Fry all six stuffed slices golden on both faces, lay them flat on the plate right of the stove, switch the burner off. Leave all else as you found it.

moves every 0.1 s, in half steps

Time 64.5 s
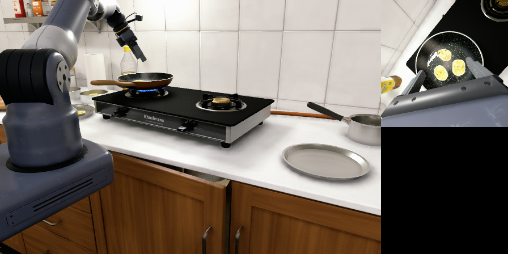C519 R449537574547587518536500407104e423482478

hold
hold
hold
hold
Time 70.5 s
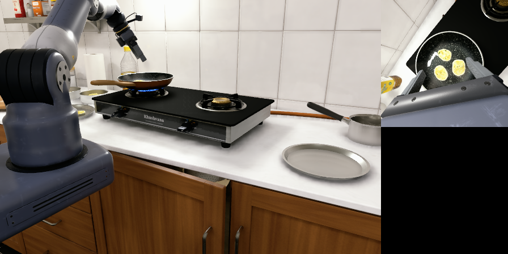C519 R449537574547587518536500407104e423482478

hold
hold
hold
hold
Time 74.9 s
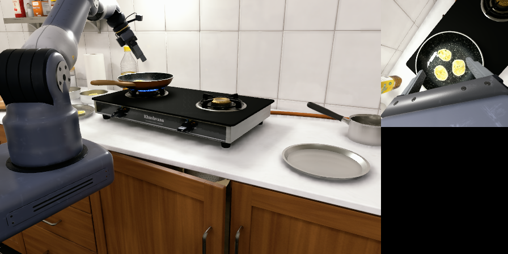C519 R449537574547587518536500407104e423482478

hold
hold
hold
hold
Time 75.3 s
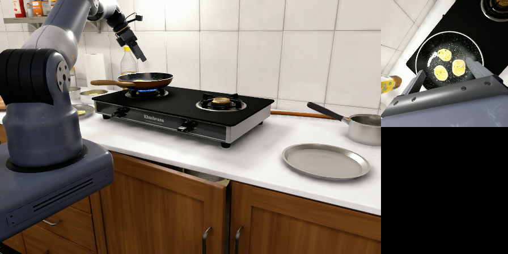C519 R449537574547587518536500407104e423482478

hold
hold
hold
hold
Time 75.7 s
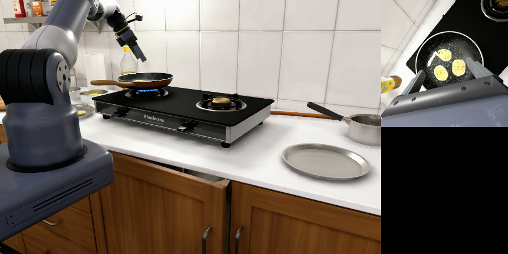C519 R449537574547587518536500407104e423482478

hold
hold
hold
hold
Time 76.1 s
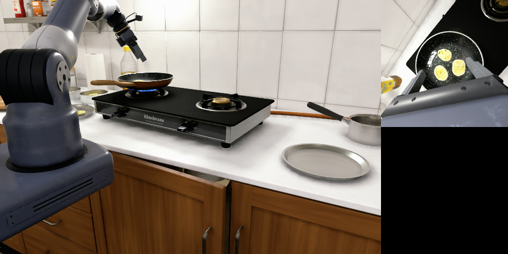C519 R449537574547587518536500407104e423482478

hold
hold
hold
hold
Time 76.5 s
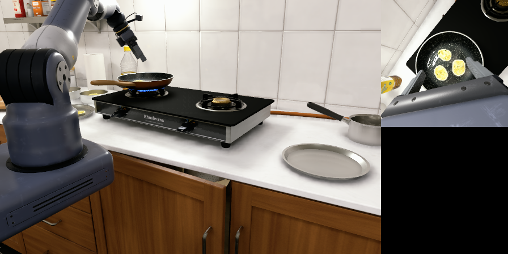C519 R449537574547587518536500407104e423482478

hold
hold
hold
hold
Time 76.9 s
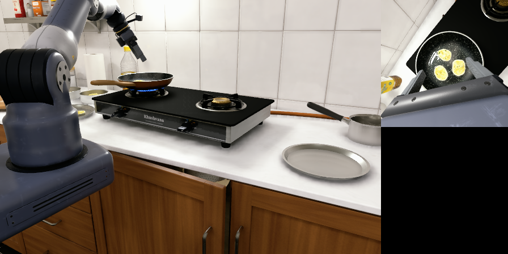C519 R449537574547587518536500407104e423482478

hold
hold
hold
hold
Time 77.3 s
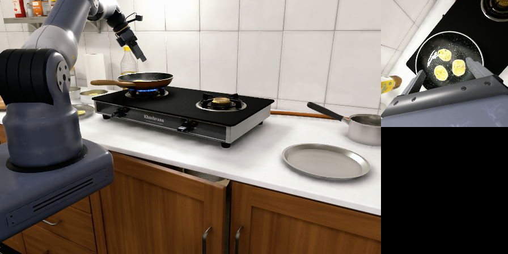C519 R449537574547587518536500407104e423482478

hold
hold
hold
hold
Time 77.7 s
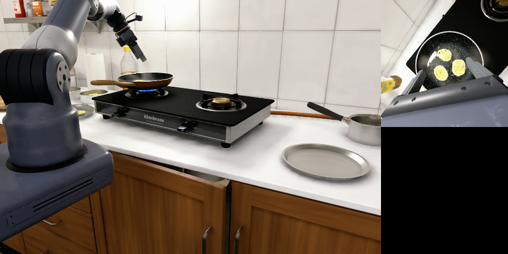C519 R449537574547587518536500407104e423482478

hold
hold
hold
hold
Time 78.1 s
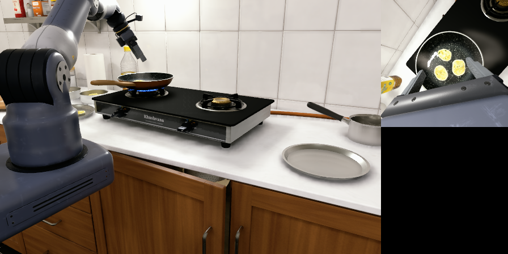C519 R449537574547587518536500407104e423482478

hold
hold
hold
hold
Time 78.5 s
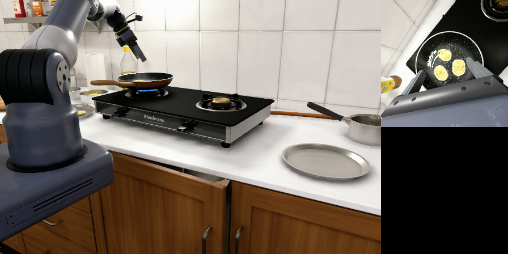C519 R449537574547587518536500407104e423482478

hold
hold
hold
hold
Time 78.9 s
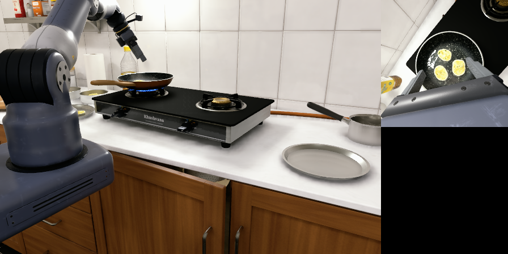C519 R449537574547587518536500407104e423482478

hold
hold
hold
hold
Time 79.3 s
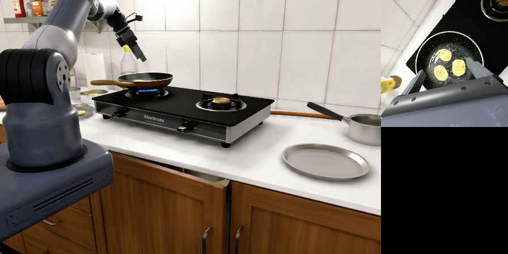C519 R449537574547587518536500407104e423482478

hold
hold
hold
hold
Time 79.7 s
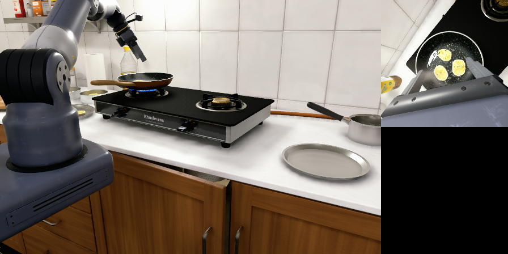C519 R449537574547587518536500407104e423482478

hold
hold
hold
hold
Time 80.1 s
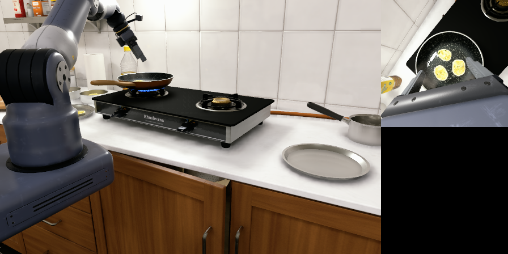C519 R449537574547587518536500407104e423482478

hold
hold
hold
hold
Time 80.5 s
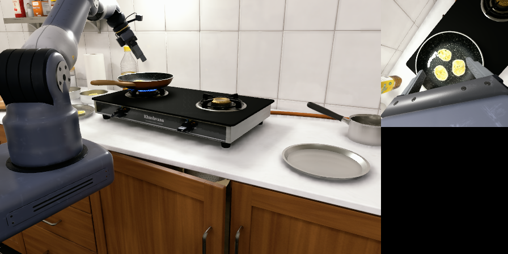C519 R449537574547587518536500407104e423482478

hold
hold
hold
hold
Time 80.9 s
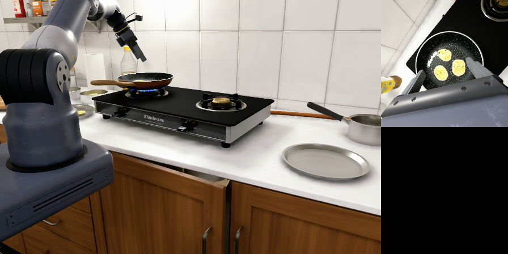C519 R449537574547587518536500407104e423482478

hold
hold
hold
hold
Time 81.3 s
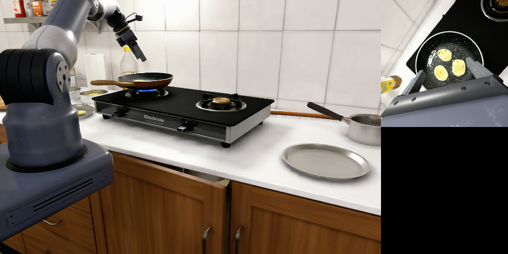C519 R449537574547587518536500407104e423482478

hold
hold
hold
hold
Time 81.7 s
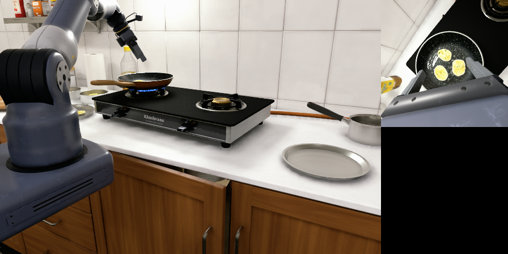C519 R449537574547587518536500407104e423482478

hold
hold
hold
hold
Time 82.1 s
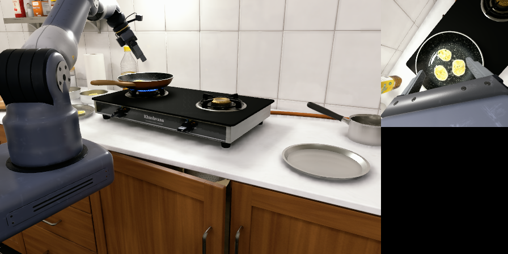C519 R449537574547587518536500407104e423482478

hold
hold
hold
hold
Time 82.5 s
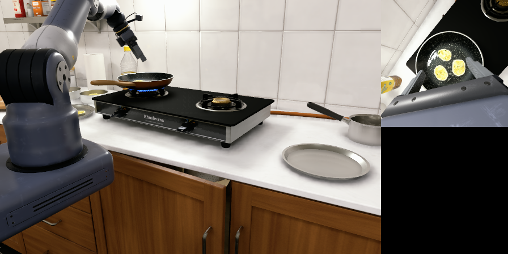C519 R449537574547587518536500407104e423482478

hold
hold
hold
hold
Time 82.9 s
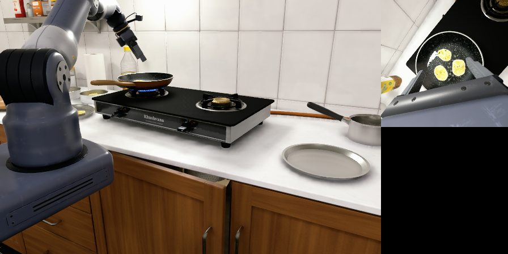C519 R449537574547587518536500407104e423482478

hold
hold
hold
hold
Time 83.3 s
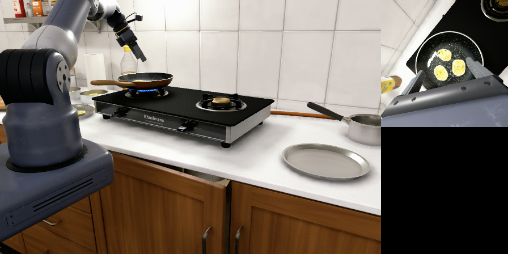C519 R449537574547587518536500407104e423482478

hold
hold
hold
hold
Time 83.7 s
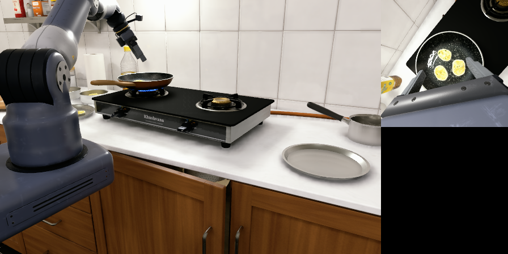C519 R449537574547587518536500407104e423482478

hold
hold
hold
hold
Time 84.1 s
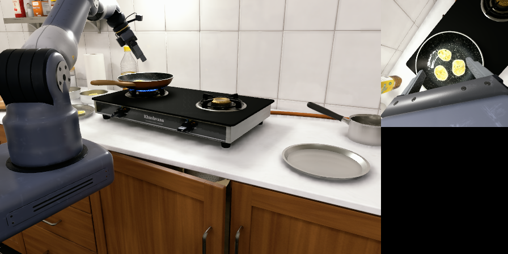C519 R449537574547587518536500407104e423482478

hold
hold
hold
hold
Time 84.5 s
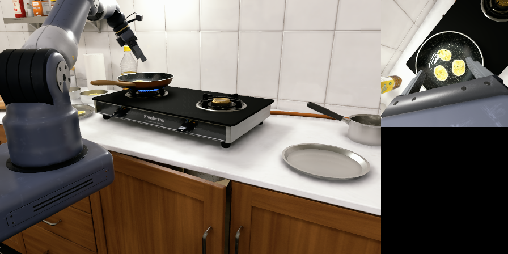C519 R449537574547587518536500407104e423482478

hold
hold
hold
hold
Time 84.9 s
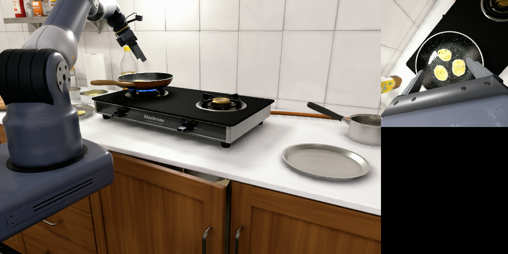C519 R449537574547587518536500407104e423482478

hold
hold
hold
hold
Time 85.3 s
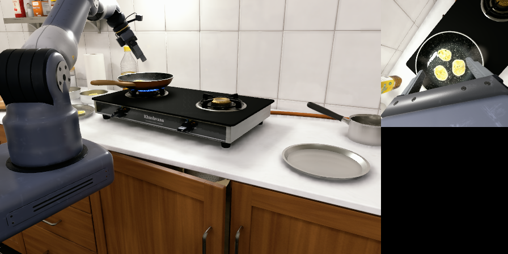C519 R449537574547587518536500407104e423482478

hold
hold
hold
hold
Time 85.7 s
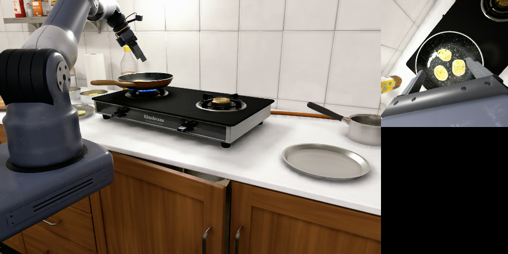C519 R449537574547587518536500407104e423482478

hold
hold
hold
hold
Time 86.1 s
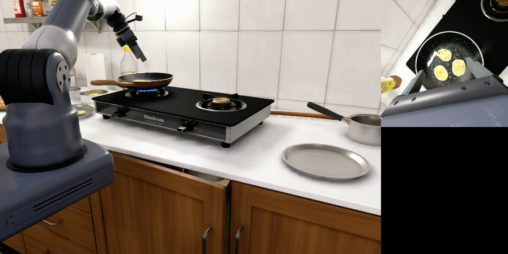C519 R449537574547587518536500407104e423482478

hold
hold
hold
hold
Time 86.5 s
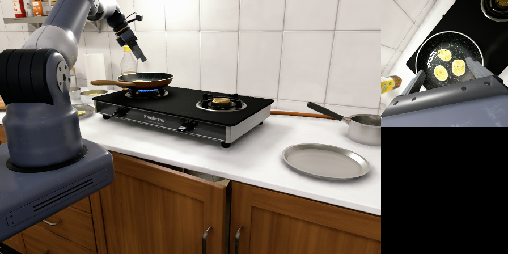C519 R449537574547587518536500407104e423482478

hold
hold
hold
hold
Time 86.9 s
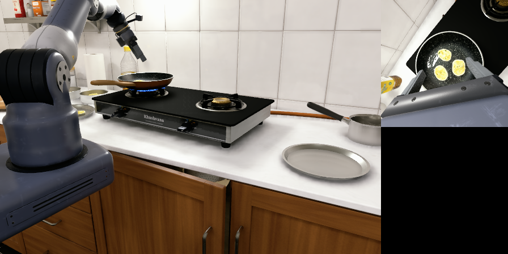C519 R449537574547587518536500407104e423482478

hold
hold
hold
hold
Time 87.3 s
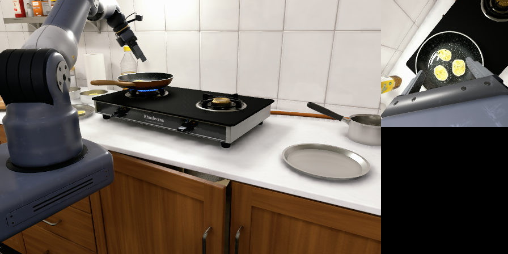C519 R449537574547587518536500407104e423482478

hold
hold
hold
hold
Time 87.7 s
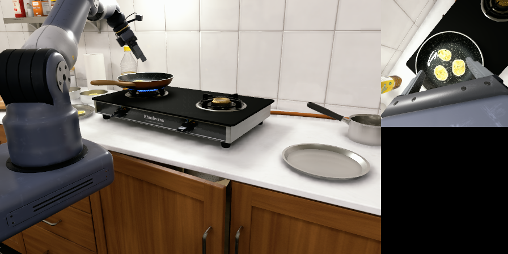C519 R449537574547587518536500407104e423482478

hold
hold
hold
hold
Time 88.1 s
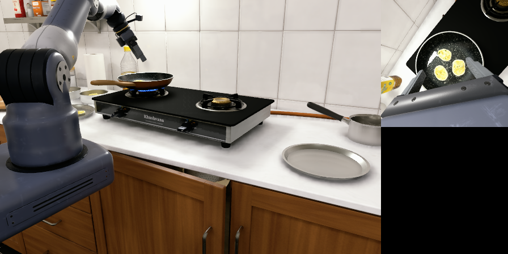C519 R449537574547587518536500407104e423482478

hold
hold
hold
hold
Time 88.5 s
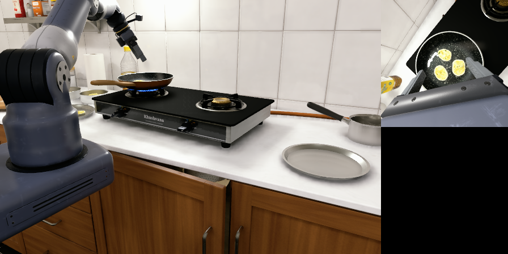C519 R449537574547587518536500407104e423482478

hold
hold
hold
hold
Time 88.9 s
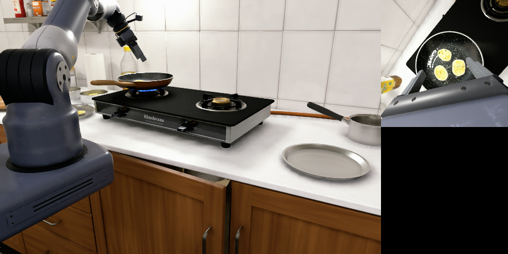C519 R449537574547587518536500407104e423482478

hold
hold
hold
hold
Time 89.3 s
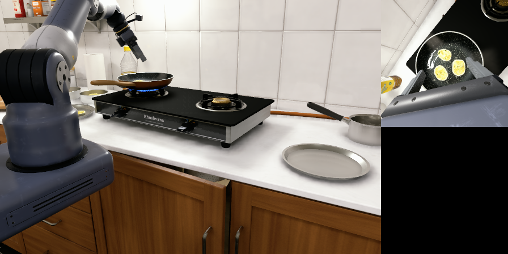C519 R449537574547587518536500407104e423482478

hold
hold
hold
hold
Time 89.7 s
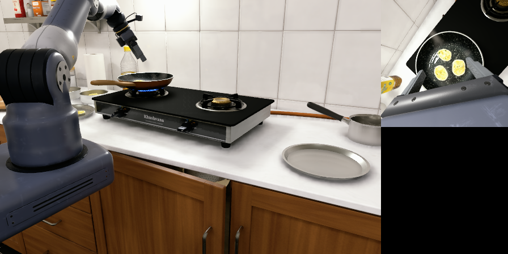C519 R449537574547587518536500407104e423482478

hold
hold
hold
hold
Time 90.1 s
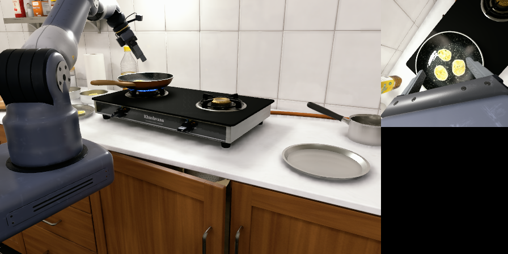C519 R449537574547587518536500407104e423482478

hold
hold
hold
hold
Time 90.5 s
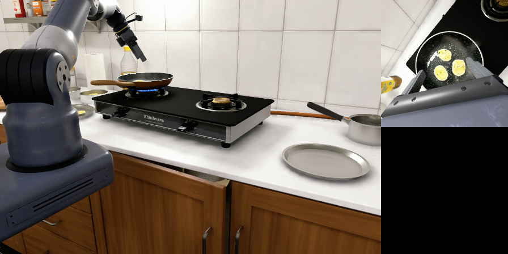C519 R449537574547587518536500407104e423482478

hold
hold
hold
hold
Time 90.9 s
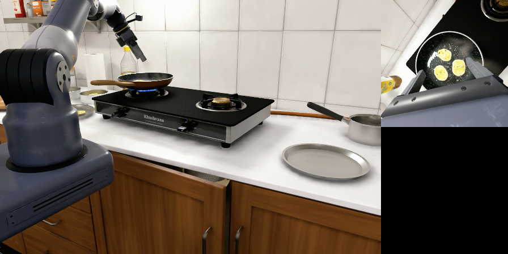C519 R449537574547587518536500407104e423482478

hold
hold
hold
hold
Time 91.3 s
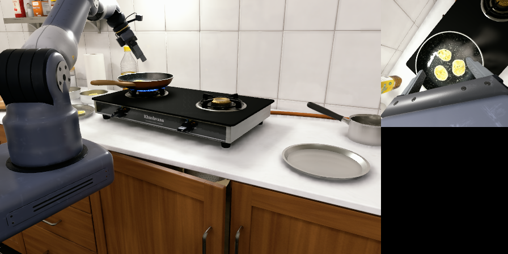C519 R449537574547587518536500407104e423482478

hold
hold
hold
hold
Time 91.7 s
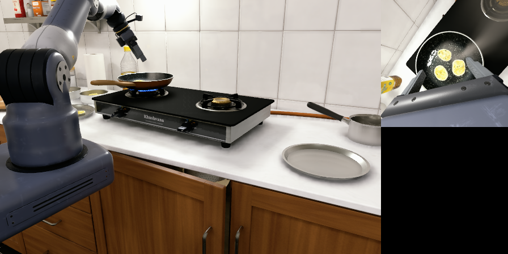C519 R449537574547587518536500407104e423482478

hold
hold
hold
hold
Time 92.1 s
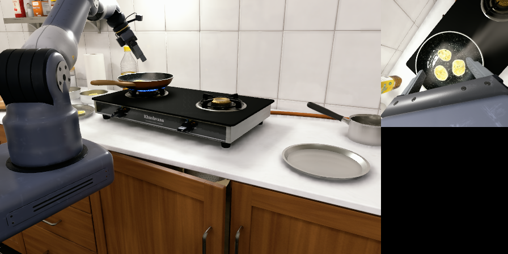C519 R449537574547587518536500407104e423482478

hold
hold
hold
hold
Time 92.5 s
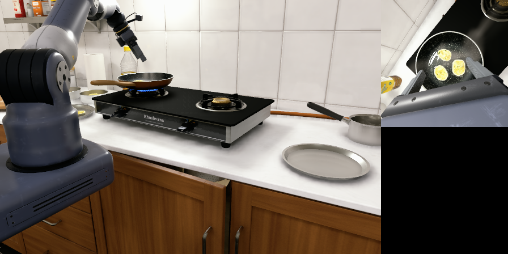C519 R449537574547587518536500407104e423482478

hold
hold
hold
hold
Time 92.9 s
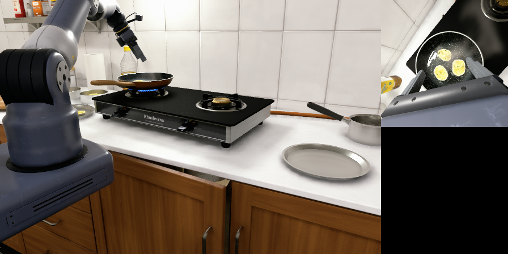C519 R449537574547587518536500407104e423482478

hold
hold
hold
hold
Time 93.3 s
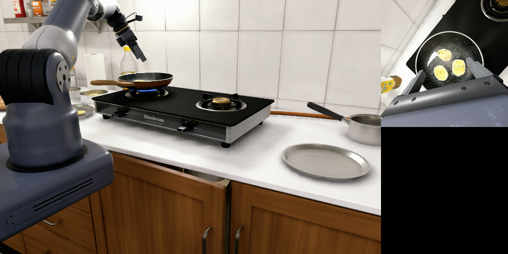C519 R449537574547587518536500407104e423482478

hold
hold
hold
hold
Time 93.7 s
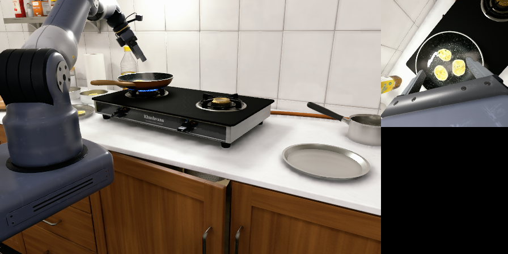C519 R449537574547587518536500407104e423482478

hold
hold
hold
hold
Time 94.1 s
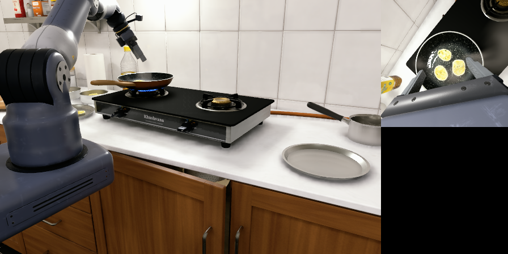C519 R449537574547587518536500407104e423482478

hold
hold
hold
hold
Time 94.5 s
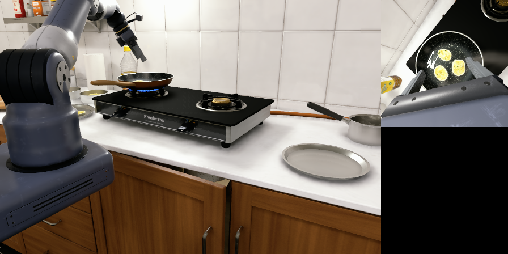C519 R449537574547587518536500407104e423482478

hold
hold
hold
hold
